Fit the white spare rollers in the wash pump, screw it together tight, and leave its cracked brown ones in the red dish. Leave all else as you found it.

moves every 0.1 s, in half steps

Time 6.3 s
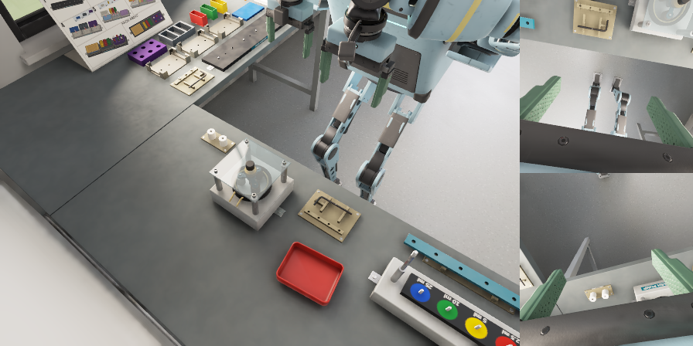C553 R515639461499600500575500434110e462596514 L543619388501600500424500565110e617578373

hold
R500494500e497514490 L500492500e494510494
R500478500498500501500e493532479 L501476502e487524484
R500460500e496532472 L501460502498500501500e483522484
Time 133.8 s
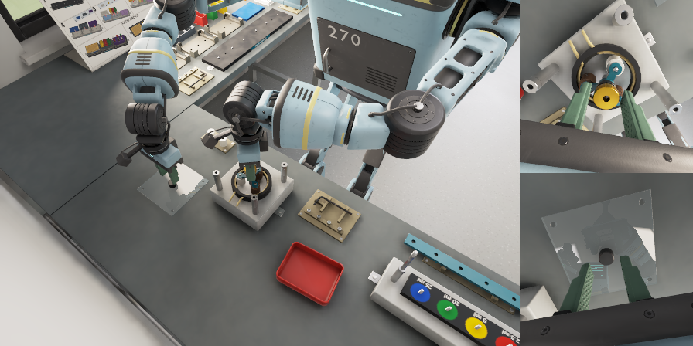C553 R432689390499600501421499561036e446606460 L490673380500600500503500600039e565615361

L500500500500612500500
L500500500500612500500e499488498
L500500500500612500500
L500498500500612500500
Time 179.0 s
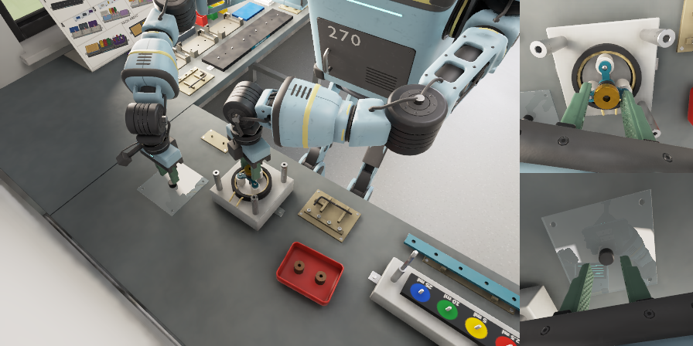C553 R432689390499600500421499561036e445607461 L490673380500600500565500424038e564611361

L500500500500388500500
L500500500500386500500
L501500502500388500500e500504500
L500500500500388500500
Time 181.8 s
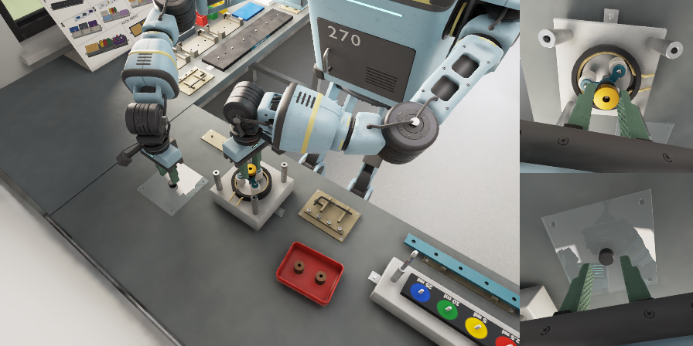C553 R432689390499600500421499561036e445607461 L490673380500600500426500433029e565622363

L500500500500602500500
L500500500500616500500e499482494
L500500500500618500500
L500500500500618500500
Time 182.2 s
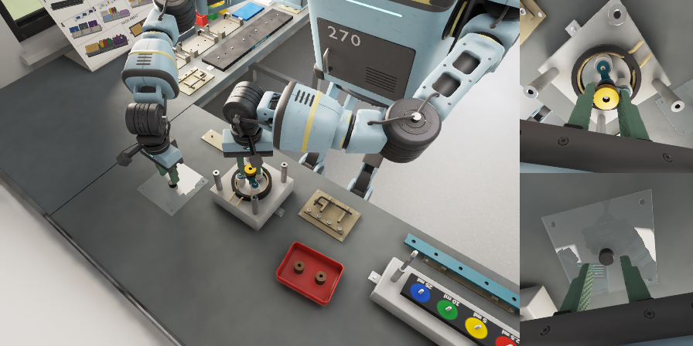C553 R432689390499600500421499561036e445607461 L490673380500600500401500510029e565620362

L500500500500616500500
L501500502500616500500e500484496
L501500502500614500500
L501500502500612500500
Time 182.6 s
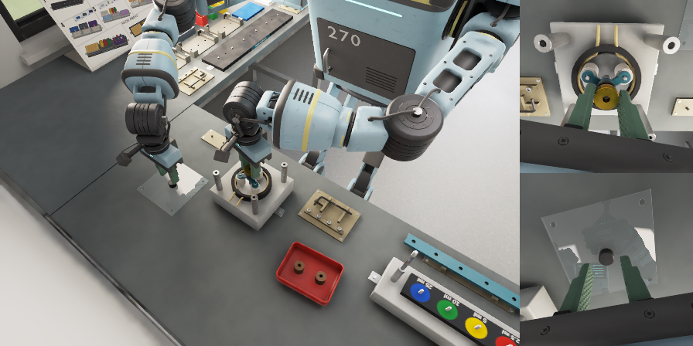C553 R432689390499600500421499561036e445607461 L490673380500600500444500583029e565617361

L500500500500612500500
L500500500500614500500e501488497
L500500500500614500500
L500500500500612500500
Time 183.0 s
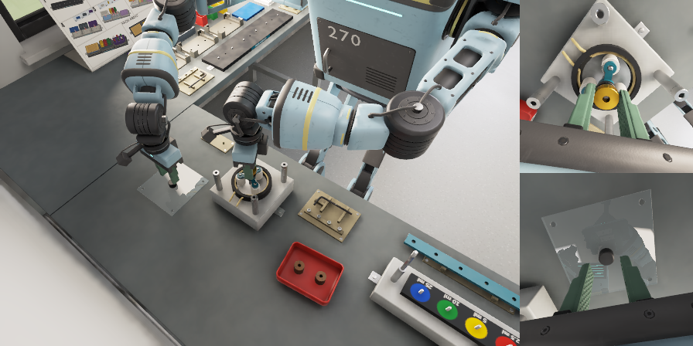C553 R432689390498600500421499561036e445607461 L490673380500600500527500596029e565615361

L500500500500612500500e501490497
L500500500500612500500
L500500500500612500500
L500500500500612500500e502490499
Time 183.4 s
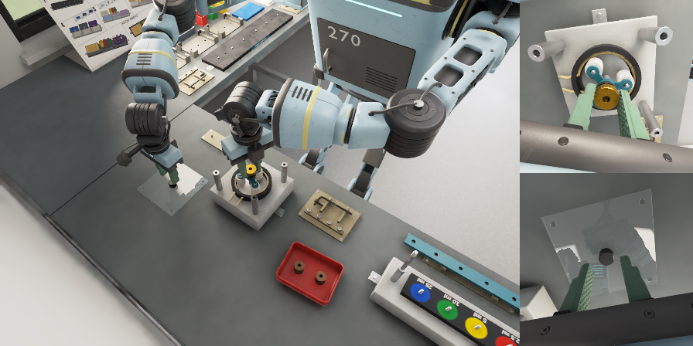C553 R432689390499600500421499561036e445607461 L490673380500600500590500544029e564614361

L500500500500614500500
L500500500500614500500
L500500500500612500500
L500500500500614500500e499490498
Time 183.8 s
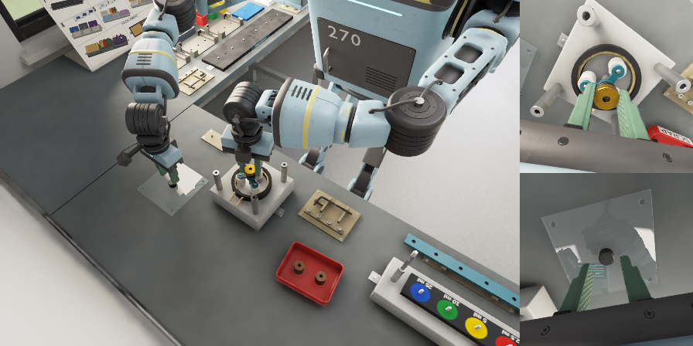C553 R432689390499600500421499561036e445607461 L490673380500600500592500460029e564612361

L500500500500614500500
L500500500500612500500
L500500500500612500500
L500500500500592500500e500492500
